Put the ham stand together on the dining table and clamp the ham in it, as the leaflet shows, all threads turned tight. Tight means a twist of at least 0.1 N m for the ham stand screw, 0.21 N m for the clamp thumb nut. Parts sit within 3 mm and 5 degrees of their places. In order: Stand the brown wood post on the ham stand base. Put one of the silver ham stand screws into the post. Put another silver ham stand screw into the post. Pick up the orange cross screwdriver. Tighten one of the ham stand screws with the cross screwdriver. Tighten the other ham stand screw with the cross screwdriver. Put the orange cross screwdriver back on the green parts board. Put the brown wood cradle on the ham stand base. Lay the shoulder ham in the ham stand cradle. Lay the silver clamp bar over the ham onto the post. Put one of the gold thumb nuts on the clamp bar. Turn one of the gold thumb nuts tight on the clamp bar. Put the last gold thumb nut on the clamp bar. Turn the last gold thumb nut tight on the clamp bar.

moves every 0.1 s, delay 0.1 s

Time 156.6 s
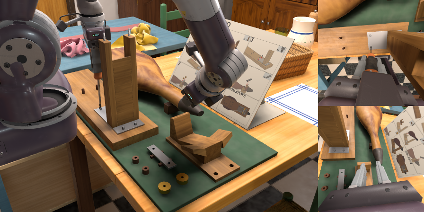C530 R521598433480567572578466553030e495504379 L454592465500600500500500400030e424473454

L499500499500559500500
L498500499500560500500
L498500499500560499500
L498500499501559499500
L498500500501559500500
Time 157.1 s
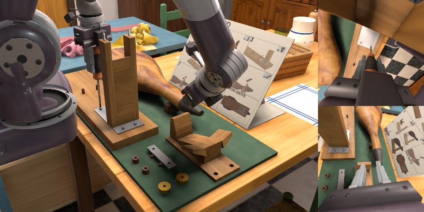C530 R521598433480567572578466553030e495504379 L454592464500600500410500456030e424473454

L498500500500559500500
L498500501500560500500
L498500501500559499500
L498500501501555499500
L498500500501534499500
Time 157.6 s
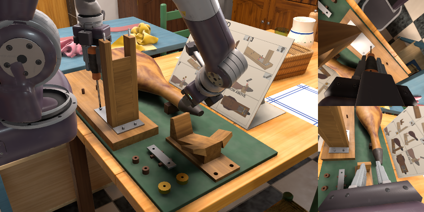C530 R521598434480567572578466553030e495504379 L453593465500600499414500552030e423473454

L499500500501513499500
hold
L500500501500500500500
hold
hold
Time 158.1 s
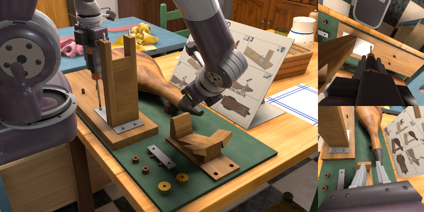C530 R522598434480567572578466553030e495504379 L453593465500600499427500568030e424473454

L499496500
L499493499501496499500
L499494499500478499500
L499498499500459500500
L500499499500450500500
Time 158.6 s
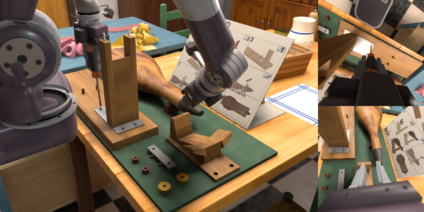C530 R521598434480567572578466553030e495504379 L453591465500600500409500542030e422472453

L501499499500449500500
L501499500500449500500
L500499500500448500500
L500499500500448500500
L500499500500448500500
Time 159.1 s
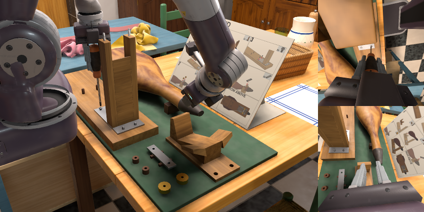C530 R522598434480567572578466553030e495504379 L454591465500600500410500457030e422472453

L500499500500448500500
L500499500500449500500
L499499501500449500500
L499500501500448500500
L499500501500448500500
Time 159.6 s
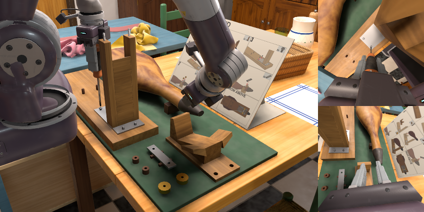C530 R522598434480567572578466553030e495504379 L454591465500600500486500401030e423472453

L499500501500448500500
L499500501500448500500
L499500501500452499500
L498500500500470499500
L498501500500489500500
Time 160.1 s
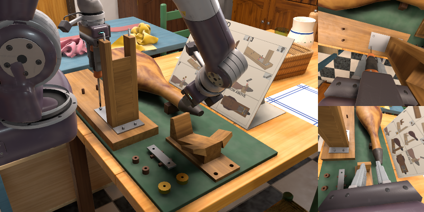C530 R522598434480567572578466553030e495504379 L454591466500600500570500429030e423472454

L499502500
L500502500500504500500
L499501499500525500500
L499501498500547499500
L499501498500557499500
